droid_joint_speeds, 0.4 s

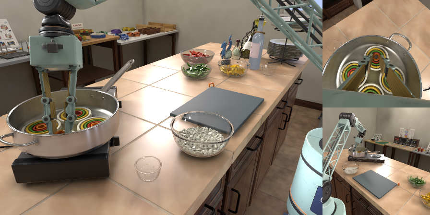R joints 55 46 66 25 73 75, 674 -690 144, 31 26 -91, 66 -75 0, 28. Torso joints 54. Base. Camera 1004 -106 493, -73 -53 -43, -59 81 0

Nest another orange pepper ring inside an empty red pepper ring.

[0.07, 0.05, 0.01, 0.21, 0.06, -0.14, 0.87, 0.000, 0.000, 0.000, 0.000]
